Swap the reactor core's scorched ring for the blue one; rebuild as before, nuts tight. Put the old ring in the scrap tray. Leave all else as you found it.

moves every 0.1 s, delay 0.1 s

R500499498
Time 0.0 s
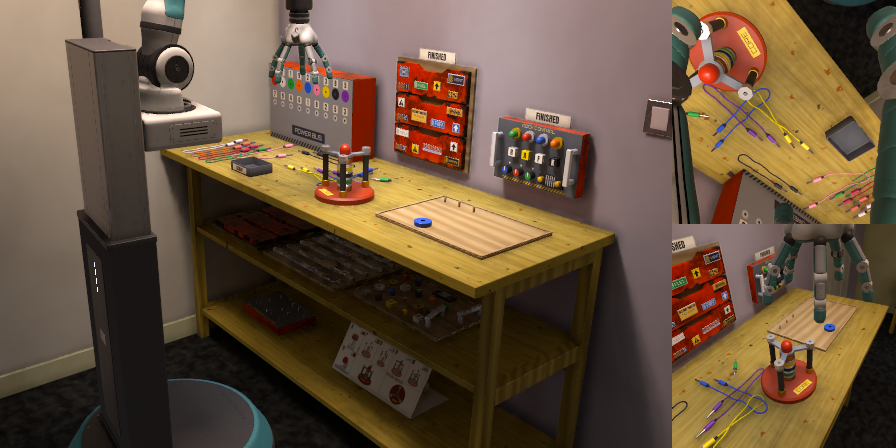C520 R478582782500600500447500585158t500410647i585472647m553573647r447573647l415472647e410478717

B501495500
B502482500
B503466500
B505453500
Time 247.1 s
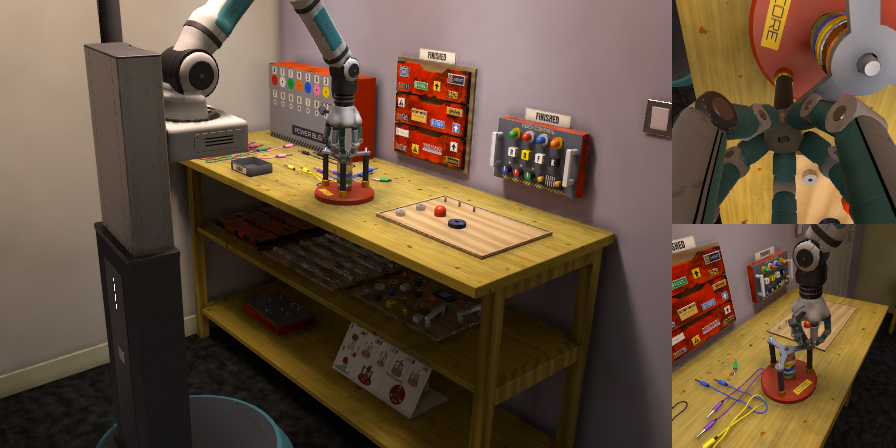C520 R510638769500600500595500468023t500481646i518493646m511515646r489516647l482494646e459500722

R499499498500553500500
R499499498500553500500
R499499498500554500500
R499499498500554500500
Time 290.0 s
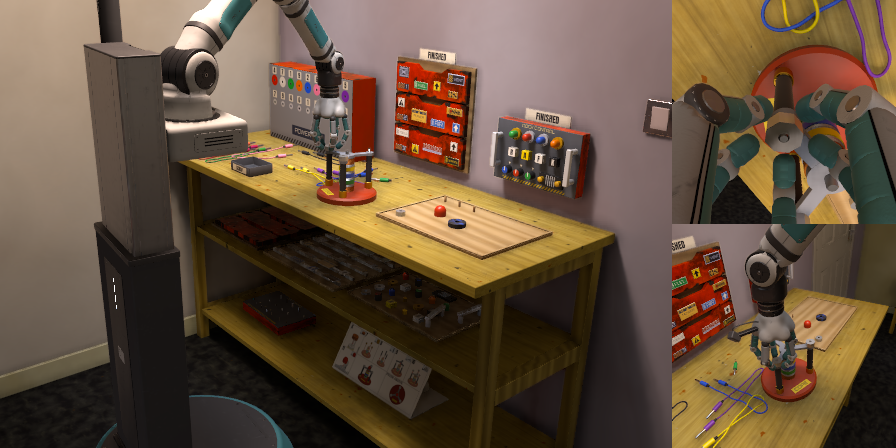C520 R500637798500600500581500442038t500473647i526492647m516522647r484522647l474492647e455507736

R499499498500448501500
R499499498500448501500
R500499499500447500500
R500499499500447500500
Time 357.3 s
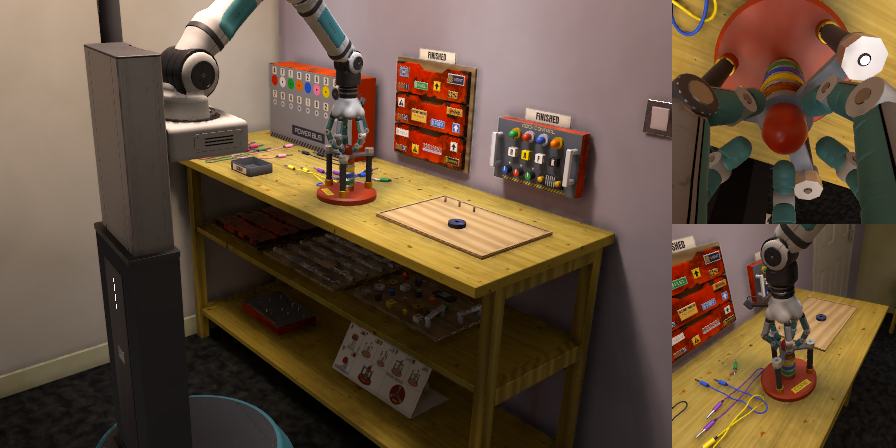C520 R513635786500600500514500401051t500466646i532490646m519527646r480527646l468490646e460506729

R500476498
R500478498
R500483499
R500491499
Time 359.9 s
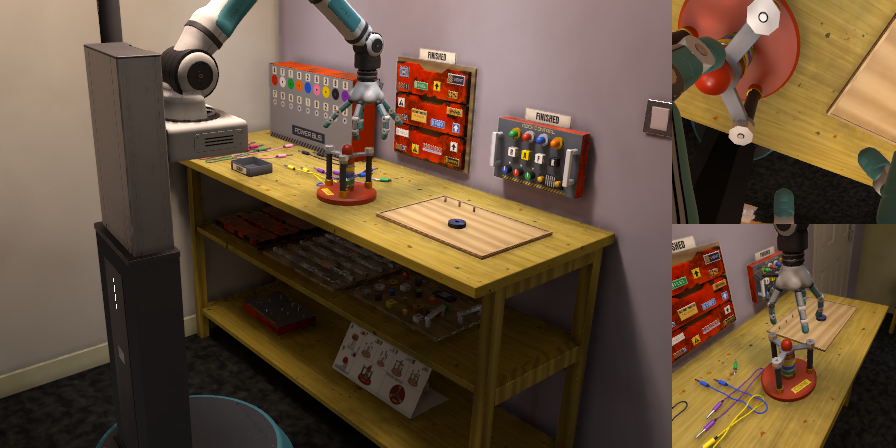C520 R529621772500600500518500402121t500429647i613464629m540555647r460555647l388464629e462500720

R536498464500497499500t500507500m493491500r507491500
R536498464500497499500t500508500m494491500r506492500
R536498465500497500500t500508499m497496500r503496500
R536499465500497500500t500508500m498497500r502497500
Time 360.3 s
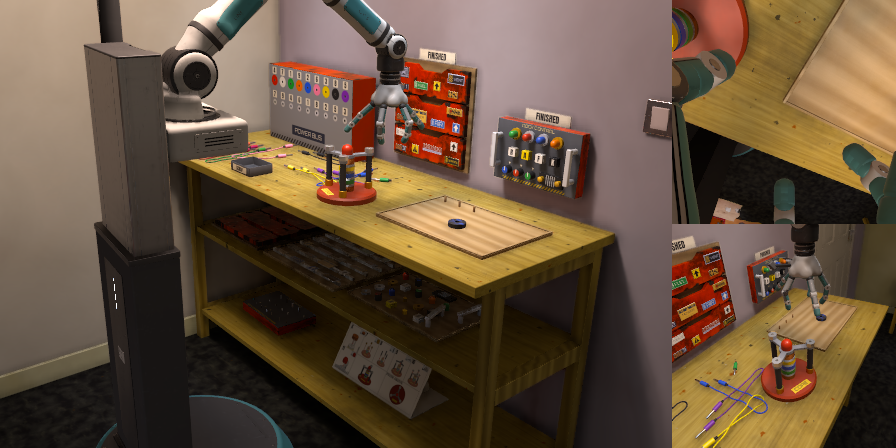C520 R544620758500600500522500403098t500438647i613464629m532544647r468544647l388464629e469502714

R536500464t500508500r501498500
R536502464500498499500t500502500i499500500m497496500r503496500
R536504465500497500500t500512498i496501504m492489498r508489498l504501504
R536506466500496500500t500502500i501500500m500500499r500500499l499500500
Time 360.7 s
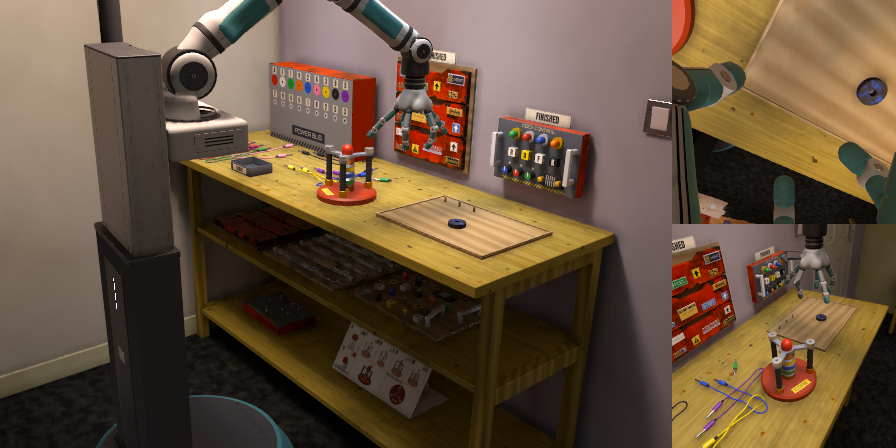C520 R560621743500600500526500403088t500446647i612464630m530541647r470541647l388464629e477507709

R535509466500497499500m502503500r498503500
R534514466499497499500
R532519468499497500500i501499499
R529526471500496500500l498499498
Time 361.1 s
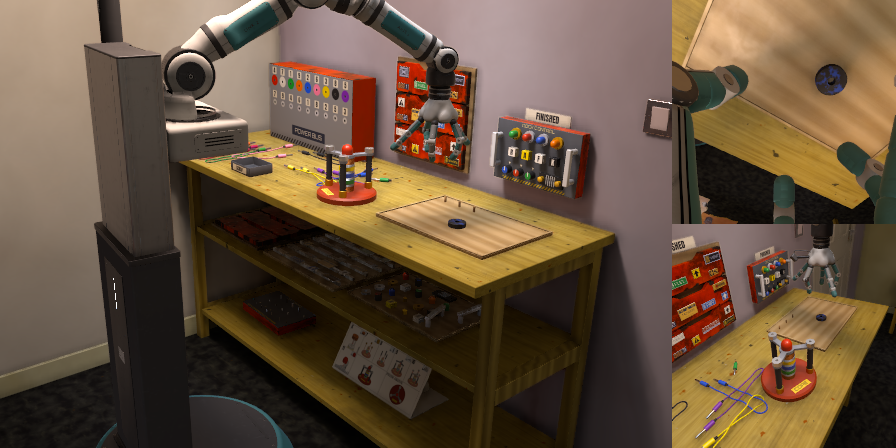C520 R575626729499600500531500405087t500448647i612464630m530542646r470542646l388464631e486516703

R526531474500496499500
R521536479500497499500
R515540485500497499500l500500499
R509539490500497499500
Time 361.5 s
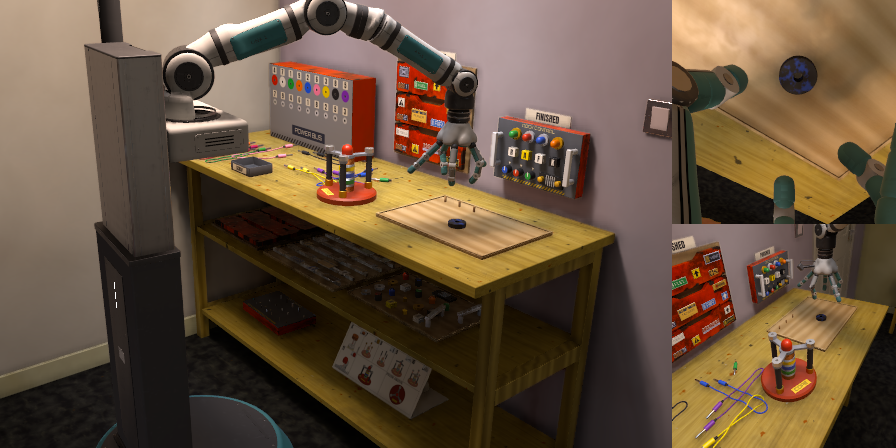C520 R586641719499600500536500407088t500448647i613463629m530542646r470542646l387463629e495531699

R505532494500497499500
R502523497
R499516499l500500501
R499508500
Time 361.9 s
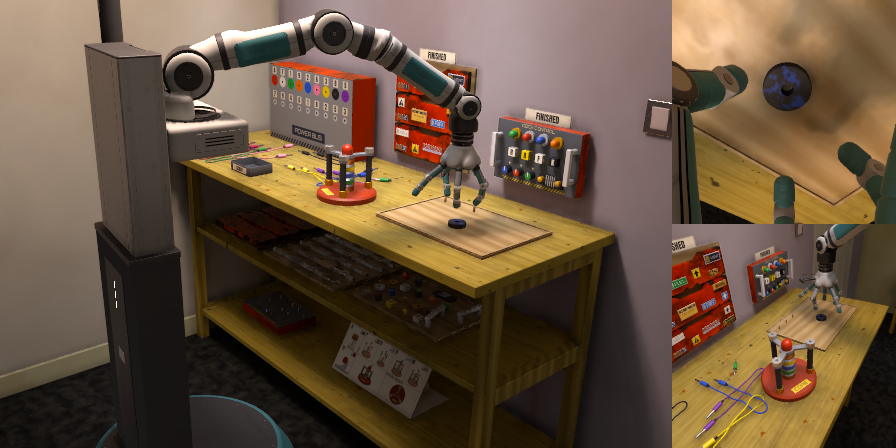C520 R588654716500600500539500408088t500448647i613463629m530542646r470542646l388464629e499542698

R499503500l500500501
hold
hold
hold
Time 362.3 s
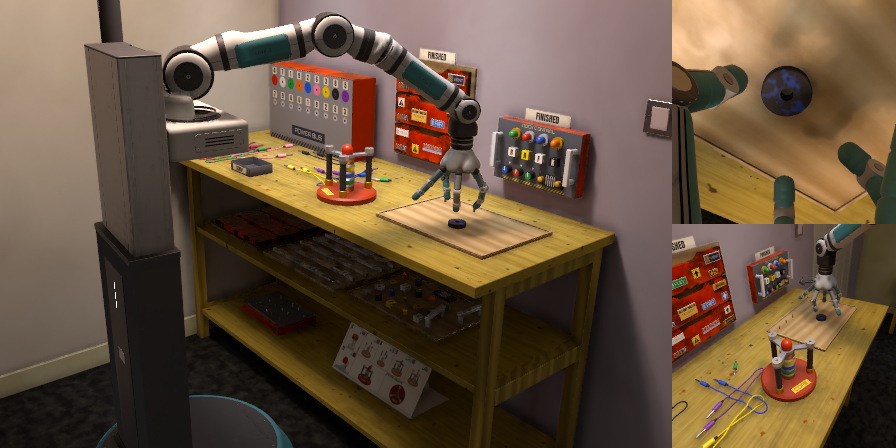C520 R588655716500600500539500408088t500448647i613463629m530542646r470542646l389464631e500544699

hold
Rl498499498
R498498500
hold
Rl500500499
hold
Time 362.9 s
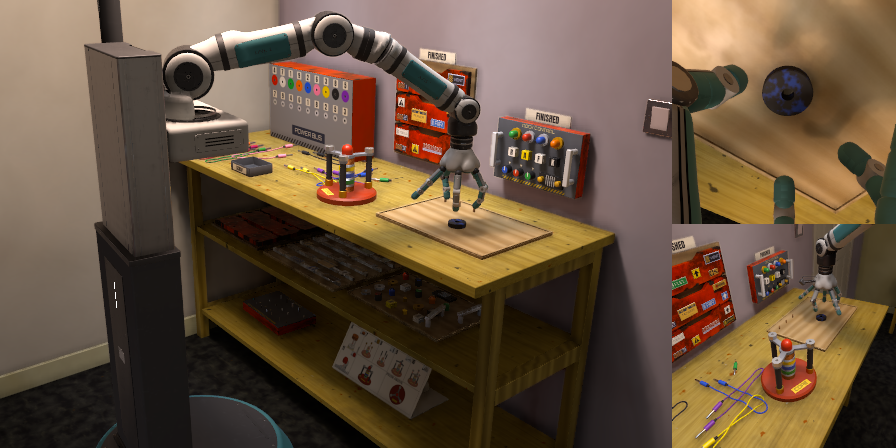C520 R588655717500600500539500408088t500448647i613463629m530542646r470542646l387463629e500543699

hold
R501501502t500504500m498497500r502497500
R502505504t500508500m496494500r504494500l499500500
R502513503t500510500m494492500r506492500
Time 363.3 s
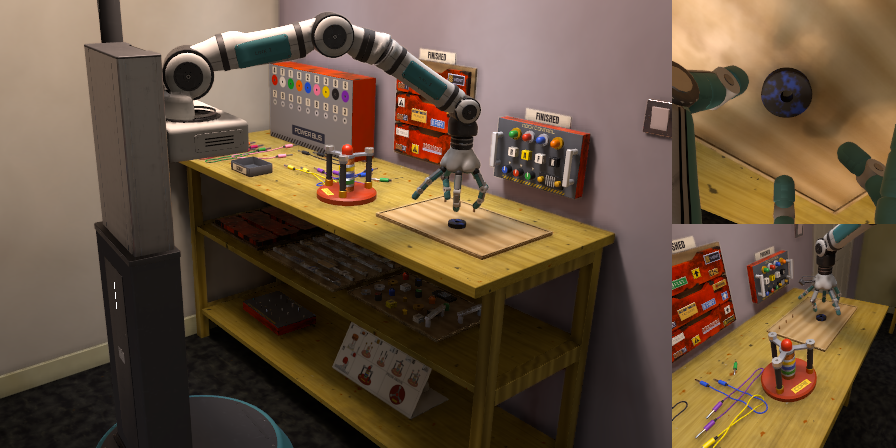C520 R588656717500600500539500408084t500450647i613463629m530541647r471541646l388463629e500544699

R501518502m493491500r506491500
R499522501t500506500m497496500r503496500
R499521500t500505500m497496500r503496500
R499517499t500508498i499501501m497495499r503495499l501500501
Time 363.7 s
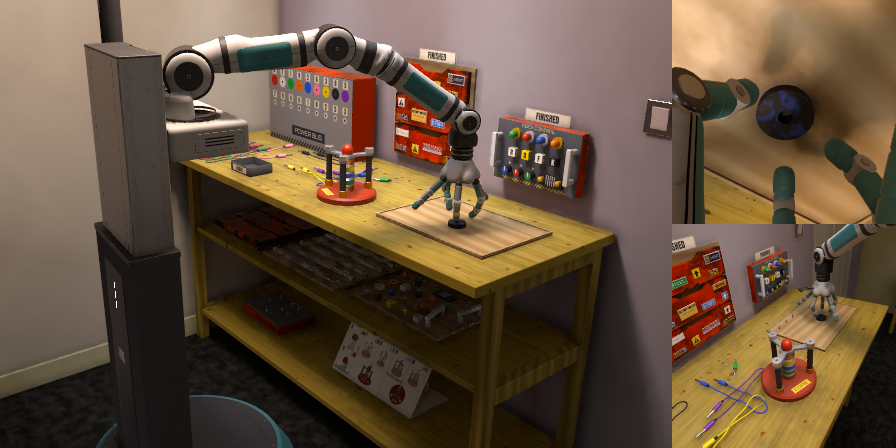C520 R589664718500600500539500408065t500460647i613463629m524533647r476533646l387463629e501551700

R499512499t500502500i500501500m500499500r500499500l501500500
R499508500i500500499m500499500r500499500
R499506500i501499499l499500499
R499503500t500499500l498499498
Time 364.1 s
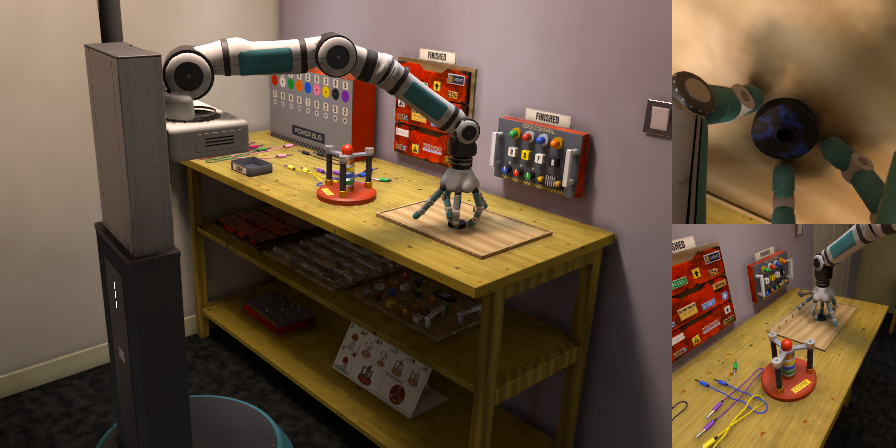C520 R589669718500600500539500408059t500463647i612464630m522530646r478530646l391464632e502556700

hold
Rl496499496
hold
Rt500502500m499499500r501499500l497499497
Rt500505500m497497500r503497500
Rt500505500m497497500
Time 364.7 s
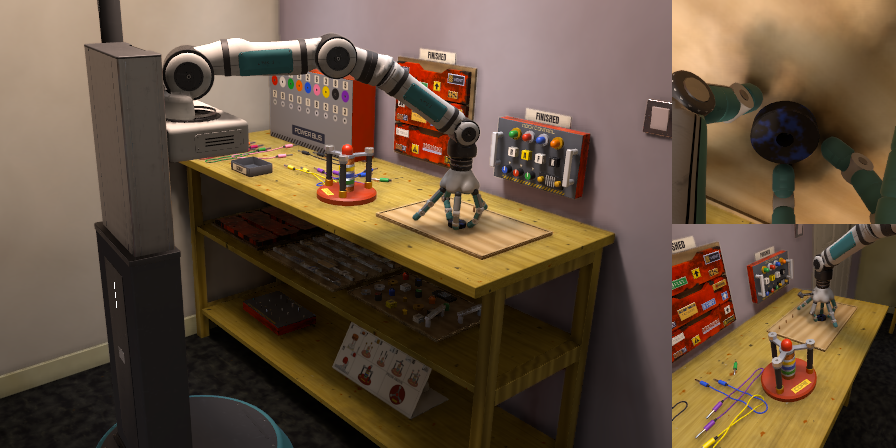C520 R589670718500600500539500408058t500463647i613463629m522530646r478530646l389464631e502557700

Rt500505500m497497500r503497500
Rt500505500m497496500r502497500
Rt500505500r502496500
Rt500505500m498496500r502496500
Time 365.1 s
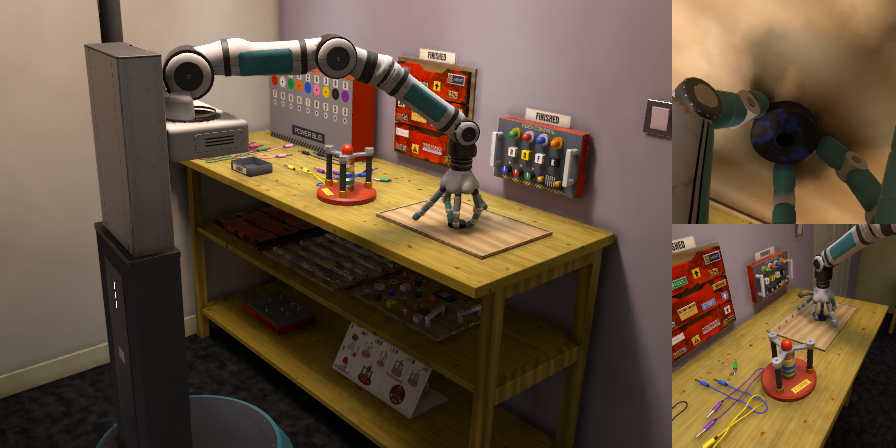C520 R589670718500600500539500408048t500470647i613463629m519526646r481526646l389464631e502557700

Rt500500499m501500500r503496500
R499500499t500503498m499498499r501499499l498500498
Rt500507497i497501503m496496498r503497498l501500500
Rt500510496i494502506m494494497r504495497l504501504
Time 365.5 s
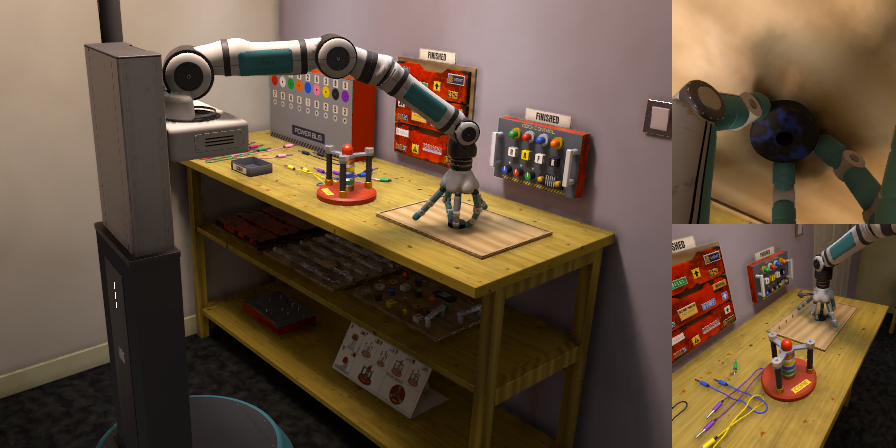C520 R589670718500600500539500408044t500471647i613463629m519525647r482524647l389464631e502557700

R499499500i493503506m495494497l506502505
Rt500508497i493503506l505502504
Ri494502505l505502504
Ri494502505l505502504
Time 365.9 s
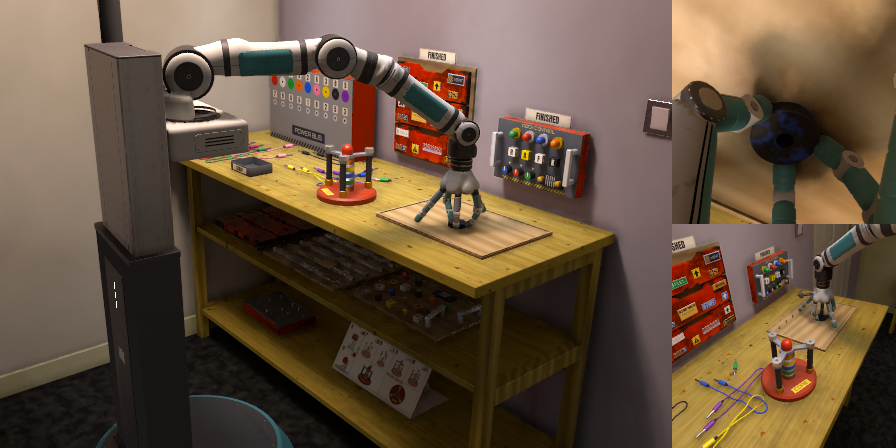C520 R589670718500600500539500408043t500473646i606466635m517525646r482525646l396466637e502557700

R499494499i494502504
R499488499i497501502
R499481500
R498475500500499500500i497501502
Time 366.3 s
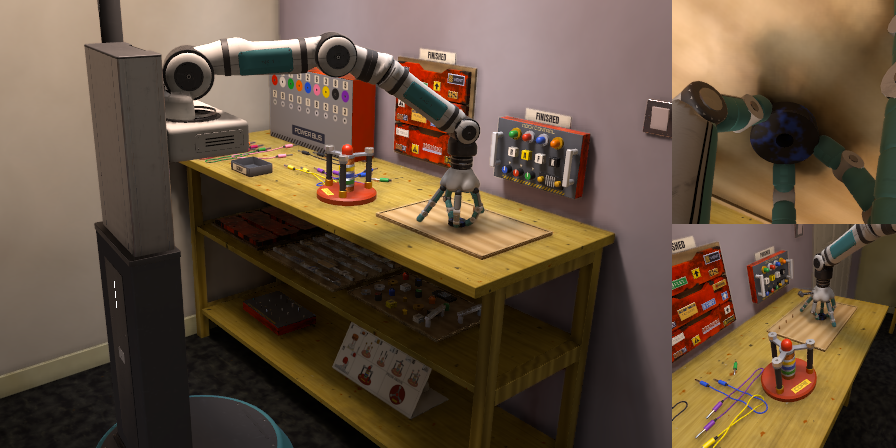C520 R589668718500600500539500408043t500473646i599468640m517525646r482525646l400468640e502555700

R497465501
R495454503500499500500
R490445508500498500500
R483441514500498500500
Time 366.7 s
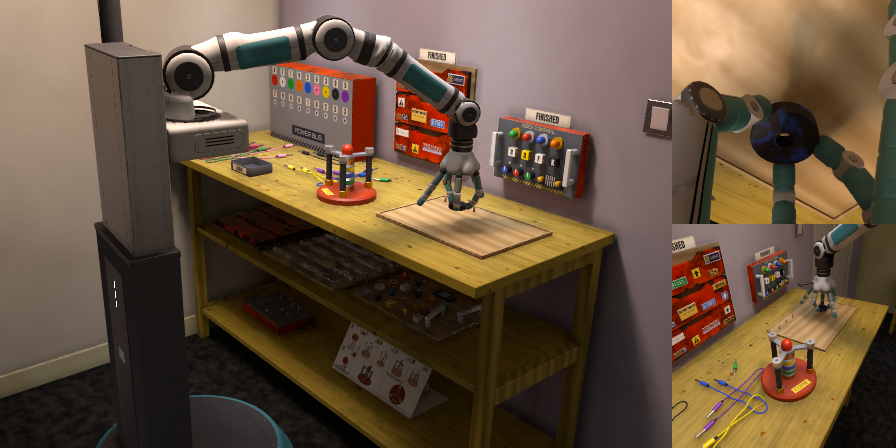C520 R588654719500600500540500408043t500473646i597469642m517525646r482525646l401468640e500544700

R475444521500498500500
R468450527500497501500
R461460533500497501500
R457469536500498501500
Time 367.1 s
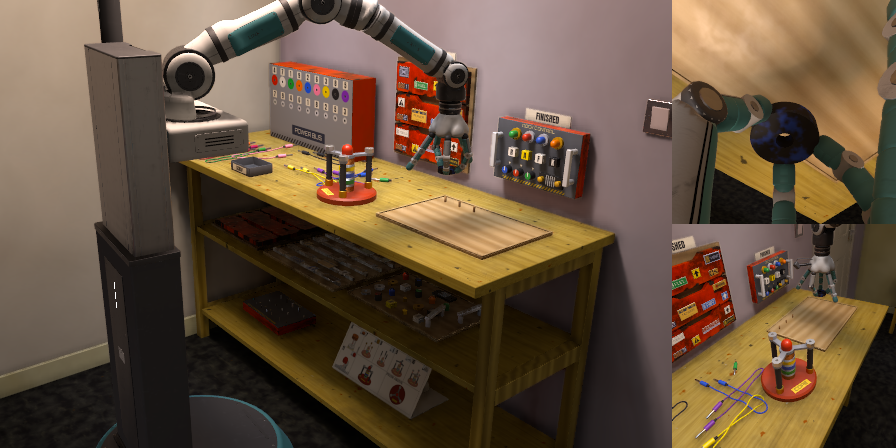C520 R579631727501600500543500410043t500473646i596469642m517525646r482525646l401468641e490523702

R453478539500498501500
R452485541500498500500
R451492542500498500500
R450496542500498501500
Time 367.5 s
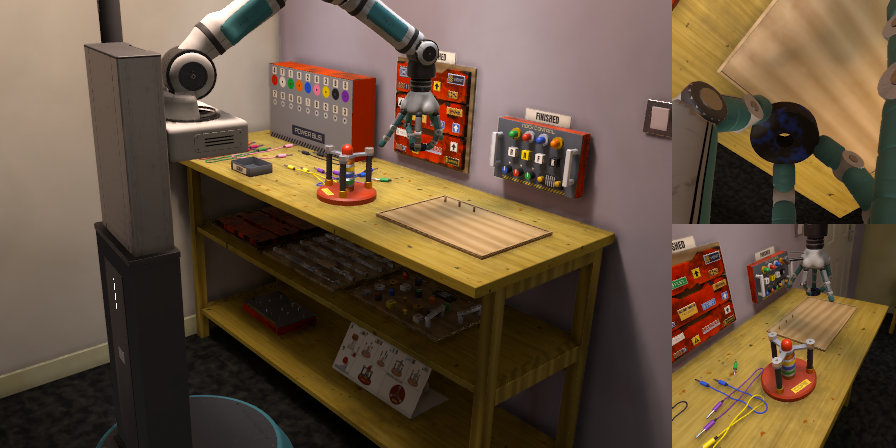C520 R559621744501600500546500411043t500473646i596469642m517525646r482525646l401468641e478508709

R450498542
R451499541501498501500
R450499541
R450499541500498500500
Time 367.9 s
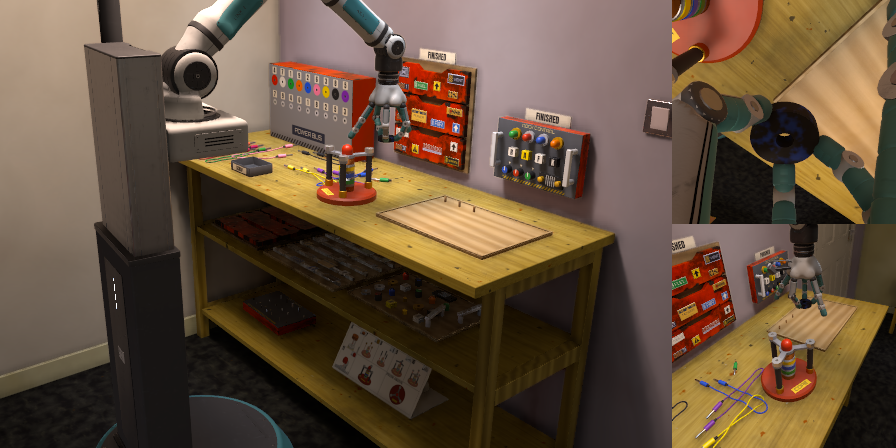C520 R539621763500600500549500413043t500473646i596469642m517525646r482525646l401468641e467502716

R450499542500498500500
R451499542
R451499541501498501500
R451499540
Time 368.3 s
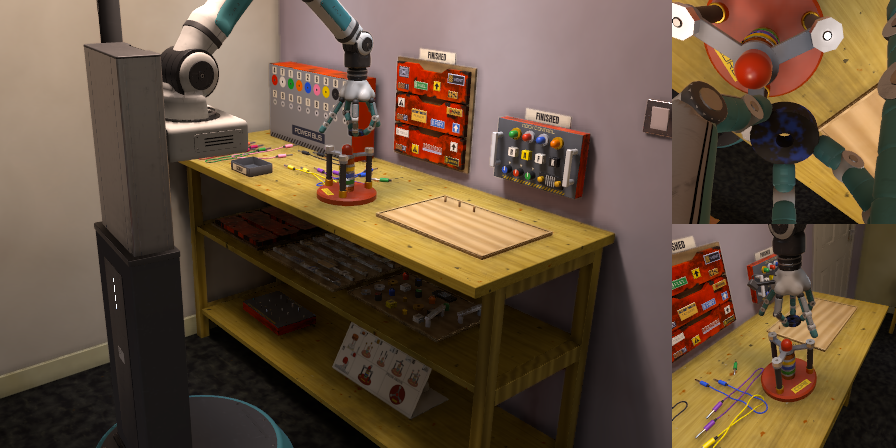C520 R517621781501600500551499414043t500473646i596469642m517525646r482525646l401468641e458499723

R451499541501498500500
R451499541500498500500
R450499541
R451499541501498501500
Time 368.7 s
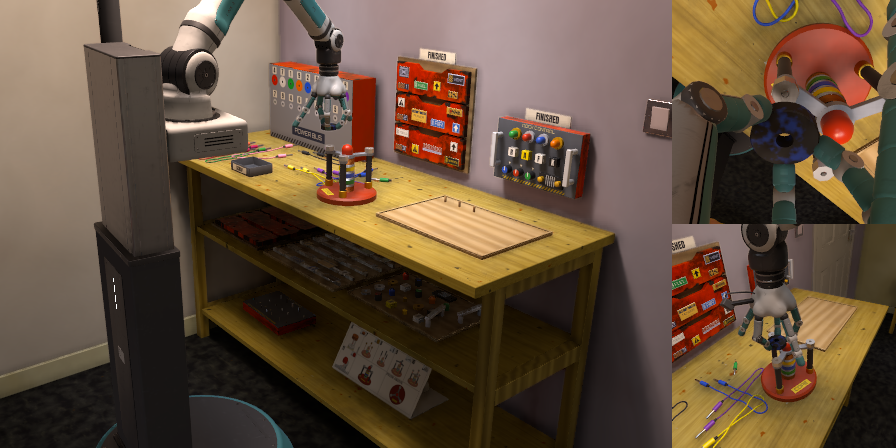C520 R496621799501600500553499415043t500473646i596469642m517525646r482525646l401468641e449499730

R451498541
R451499541501498500500
R451499541500498500500
R451500541r505494497
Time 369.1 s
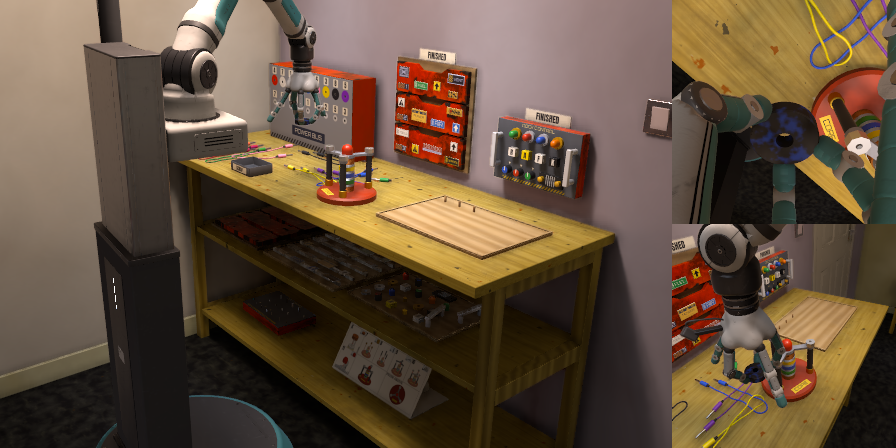C520 R476621818500600500555500417043t500473646i596469642m517525646r482525646l401468641e441503739

R451502541501498501500
R451505541
R452510540501498500500
R453516539500498500500
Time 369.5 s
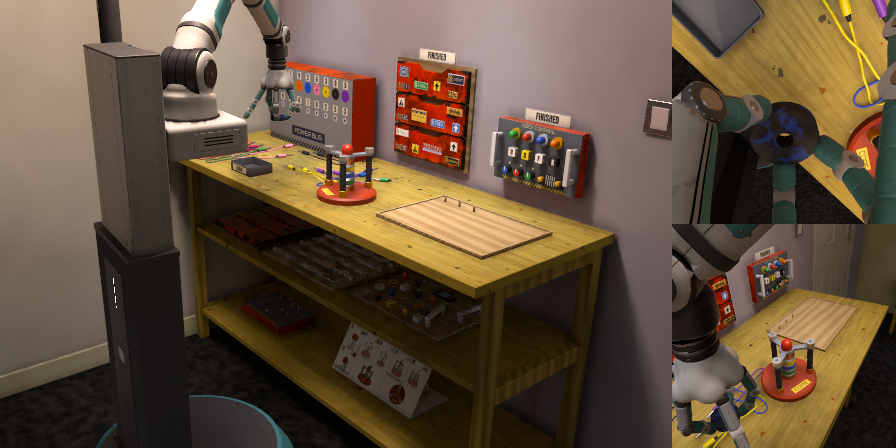C520 R455622836500600500557500418043t500472646i596469642m518524646r482524646l401468641e433510749

R456525536501497500500
R461534532501497500500
R472540522
R483541512501499501500
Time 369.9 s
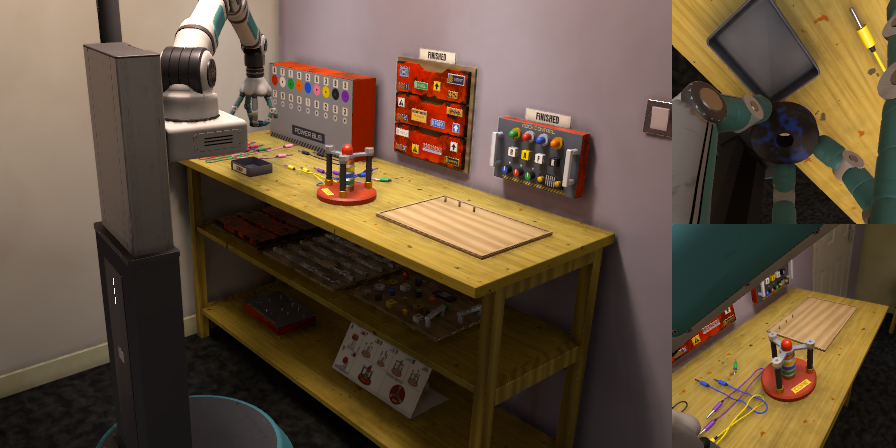C520 R436633853501600499560499420043t500472646i596469642m518524646r482524646l401468641e425526761

R493532504501499501500
R498520500501499500500
R500508499
hold
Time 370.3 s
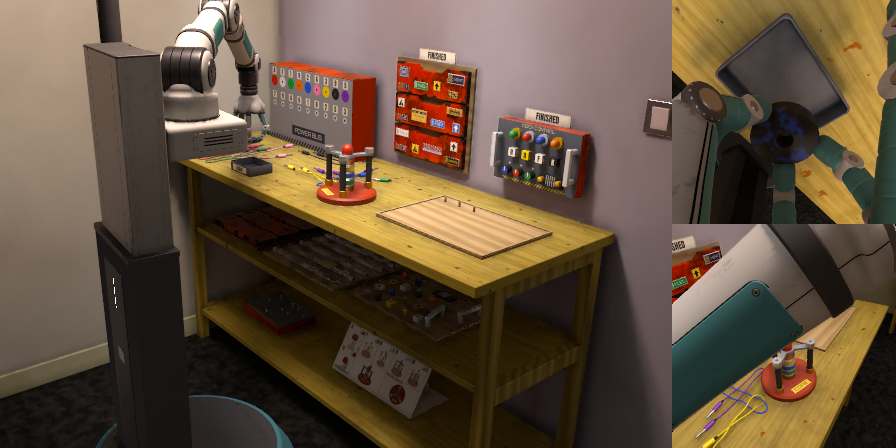C520 R431647856500600499561500421043t500472646i596469642m518524646r482524646l401468641e423538766

hold
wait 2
R501499498
R501499497
hold
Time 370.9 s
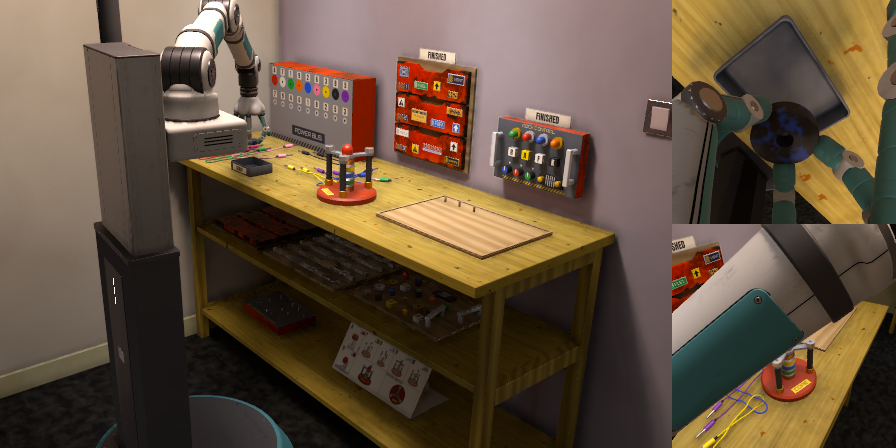C520 R432648857500600500562500421043t500472646i596469642m518524646r482524646l401468641e423538766

R500498498
hold
hold
R500505497
R500513496
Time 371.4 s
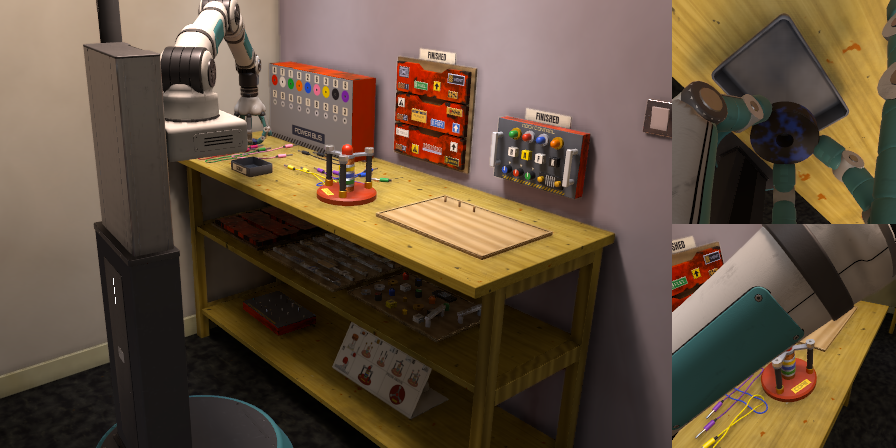C520 R432648856500600500562500421043t500472646i596469642m518524646r482524646l401468641e423538766

R501525495500499500500
R502533495
R501534495
R500529497
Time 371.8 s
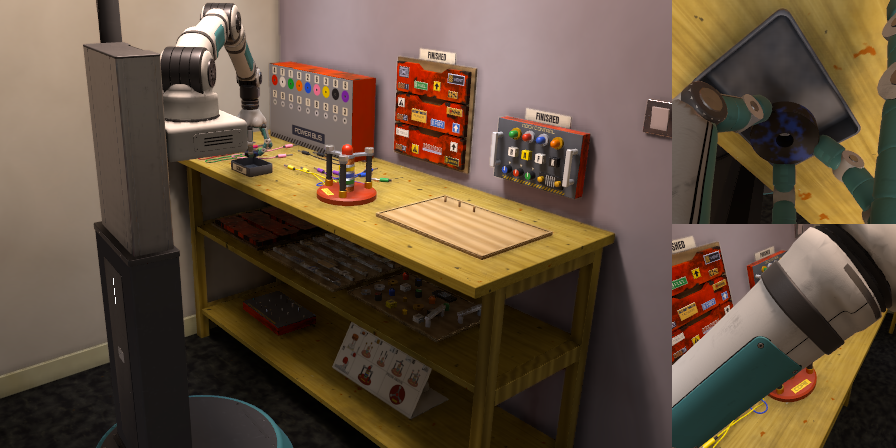C520 R433660855500600500562500422043t500472646i596469642m518524646r482524646l401468641e424543767

R500522498
R500516498
R500511498
R499509498
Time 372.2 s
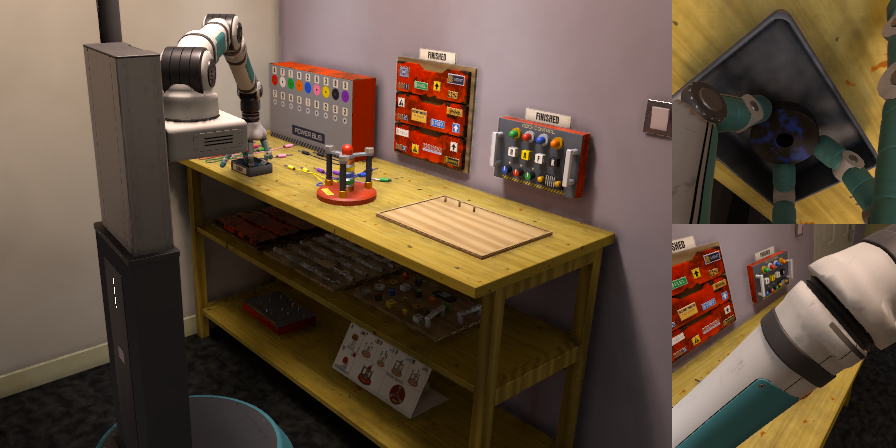C520 R433669854500600500562500422043t500472646i596469642m518524646r482524646l401468641e424550769

R499505499
hold
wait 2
Rt500504499m497497499r503497499
R500498498t500501500m500499500r500499500
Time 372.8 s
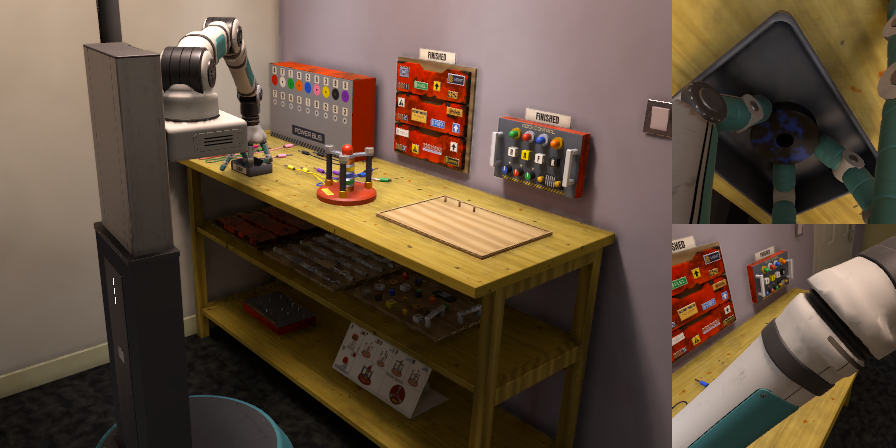C520 R433671855500600500562500422043t500472646i596469642m518524646r482524646l401468641e424553769

Rt500499500m500501500r500501500
Rm500501500r500501500
Rt500499500m500501500r500501500
Rm501501500r499501500
Rt500495499i501500499m503504499r497504499l499500499
Rt500494500i508497494m503504500r497504500l494498495
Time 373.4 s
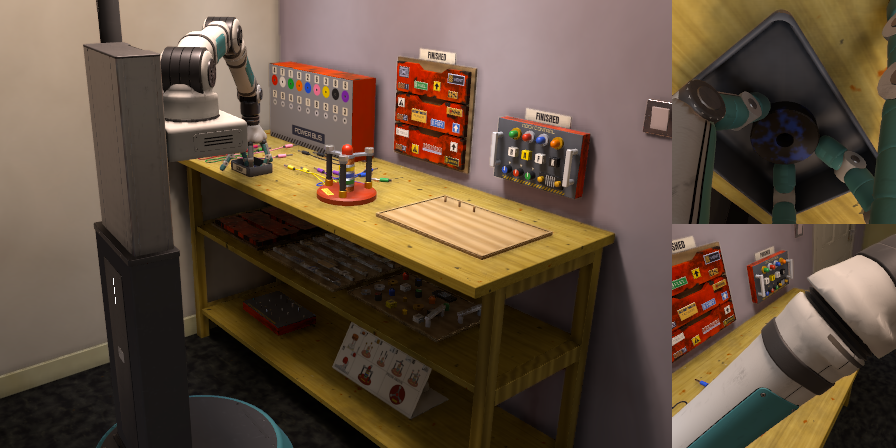C520 R433671854500600500562500422047t500470647i596469642m519526647r481526647l401468640e424552769

Ri512496491m502503500r498503500l491497493
Rt500497500i511496492m501501500r499501500
Ri509497492l493497495
R500498499i506498495l493497493
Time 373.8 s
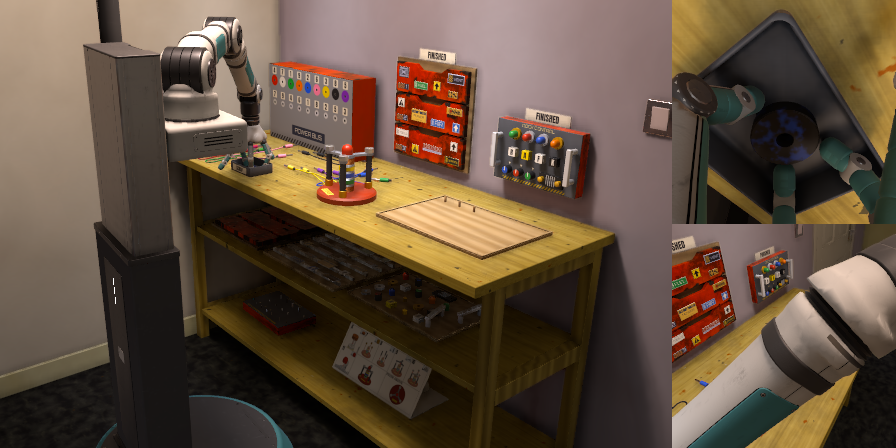C520 R433671854500600500562500422056t500464646i608465634m521530646r479530646l394466636e424552769

Ri503499497l495498496
Ri504499496l495498495
R499495498i503499497l497499497
R499490498i503499497
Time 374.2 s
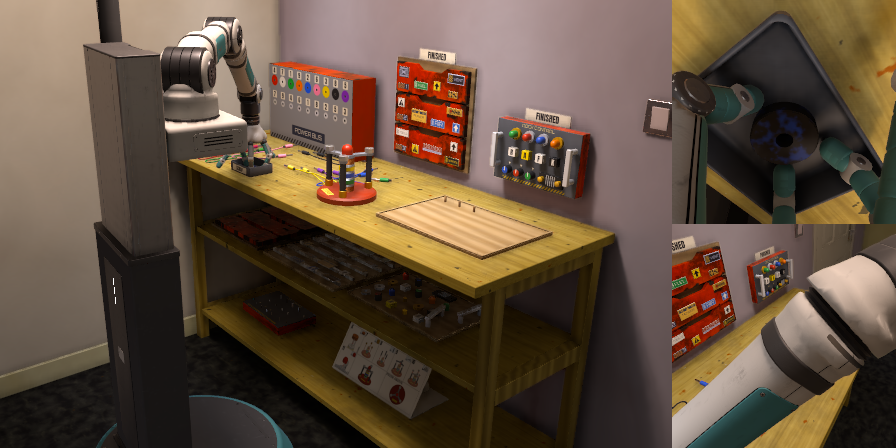C520 R433671855500600500562500422057t500464646i610464631m521530646r479530646l389464630e424552769

R500482499
R500475498
R500467498
R499460498
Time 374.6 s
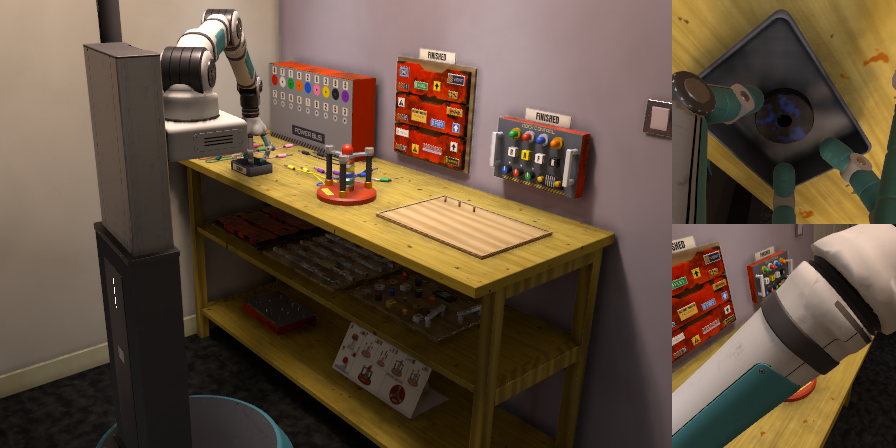C520 R433663855500600500562500422057t500464646i611464631m521530646r479530646l388463629e424547768

R500455499
R500454499
R500455498
R499457498
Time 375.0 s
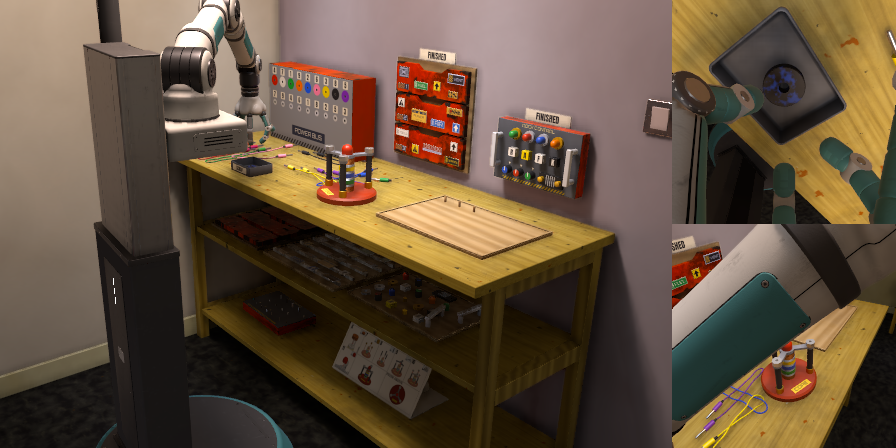C520 R433645855500600500562500422057t500464646i611464631m521530646r479530646l388463629e424535765

R499463499
R500474498
R500485498
hold
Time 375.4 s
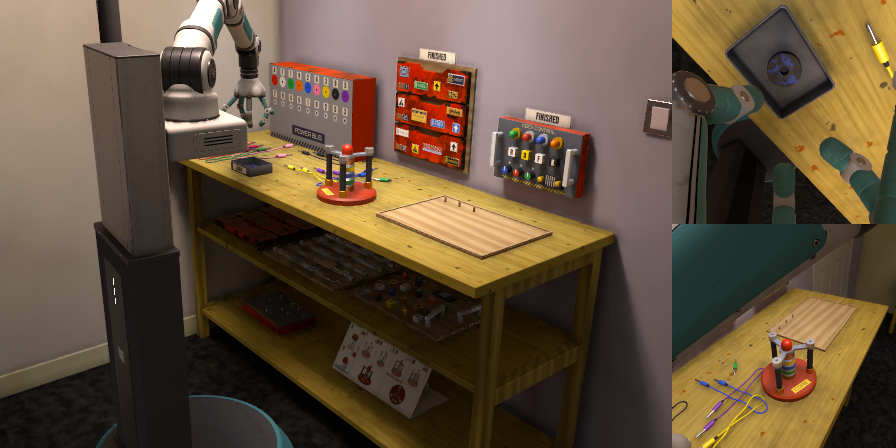C520 R433631854500600500562500422057t500464646i611464631m521530646r479530646l388463629e423527761

hold
hold
hold
hold
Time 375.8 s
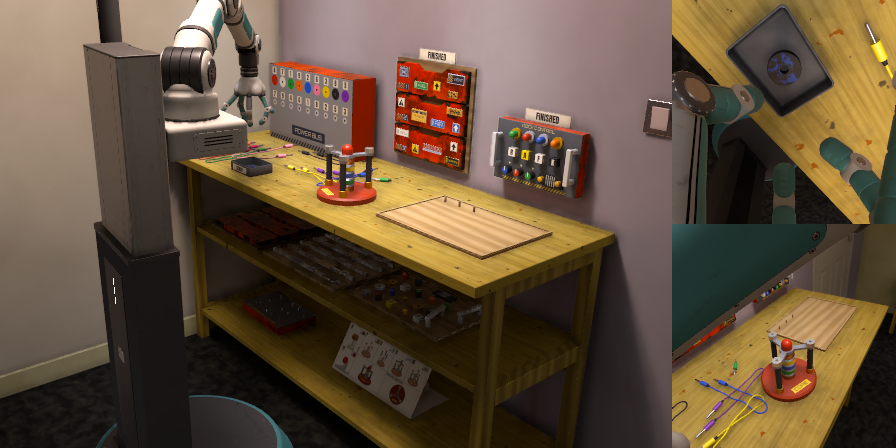C520 R433631855500600500562500422057t500464646i611464631m521530646r479530646l388463629e423527761

hold
hold
hold
hold
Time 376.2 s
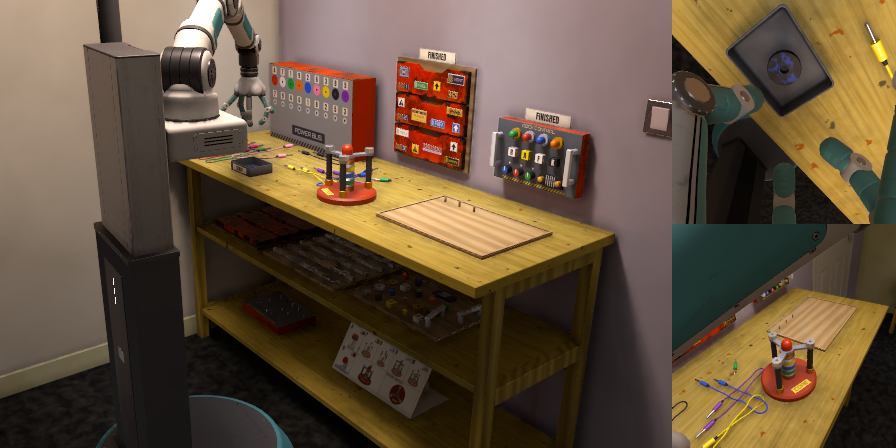C520 R433631854500600500562500422057t500464646i611464631m521530646r479530646l388463629e423527761

done
